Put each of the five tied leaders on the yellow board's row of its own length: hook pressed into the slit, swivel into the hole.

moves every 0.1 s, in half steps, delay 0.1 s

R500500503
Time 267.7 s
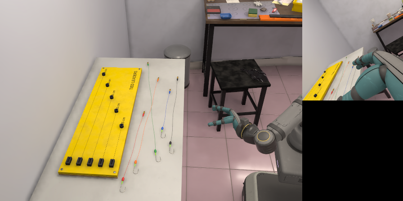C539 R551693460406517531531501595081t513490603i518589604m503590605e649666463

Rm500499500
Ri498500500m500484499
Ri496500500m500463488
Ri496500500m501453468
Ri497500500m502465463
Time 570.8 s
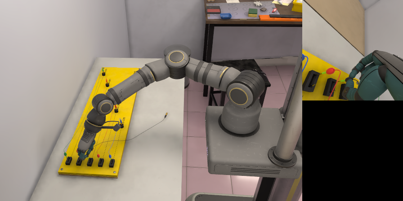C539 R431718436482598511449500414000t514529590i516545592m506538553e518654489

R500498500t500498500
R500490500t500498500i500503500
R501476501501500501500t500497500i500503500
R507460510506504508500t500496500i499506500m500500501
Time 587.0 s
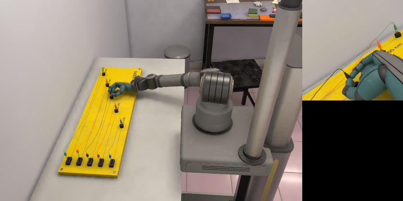C539 R441726540429526435432500574000t516531591i516545592m505537555e556690515

R499502499t500501500i500499500
Rt500499500i500501500
Rt500498500i500502500
Rt500497500i500502500
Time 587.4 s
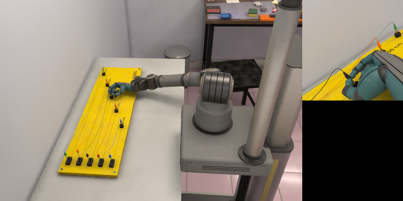C539 R441726540429526435432500574000t516530591i516546592m505537555e557690515

Rt500497500i500503500
Rt500495500i499507500m500500502
Rt499497500m500499504
Rm500500505
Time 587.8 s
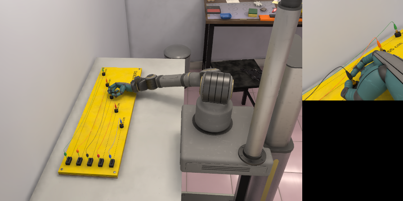C539 R441726539429526435432500574006t516526591i515551592m505537556e557690515

Rm500500505
hold
Re497492506
R499498501503500497500m500500501
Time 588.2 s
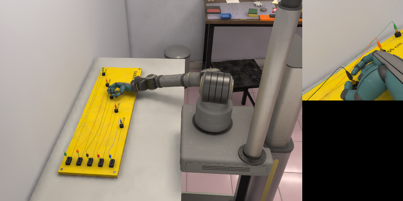C539 R441726539429526435432500574008t515525591i515554592m505537561e557690515

R499494501514500486500m500500501e502446527
R500492500525500471500
R500488500540500455500
R499488499550500445500
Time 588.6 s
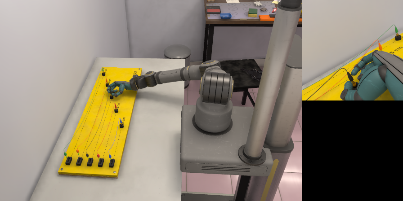C539 R441726540432539438432500574008t515525591i515554592m505537562e557683518

R499488499555500440500
R499488499557500438500
R500488500557500438500
R497484503555500440500
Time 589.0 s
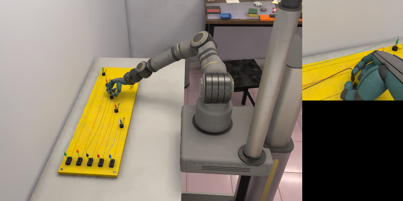C539 R441726539453576455432501573008t515525591i515554592m505537562e547653523

R496482504550500448500
R494478506542502460500
R496482504526502475500
hold
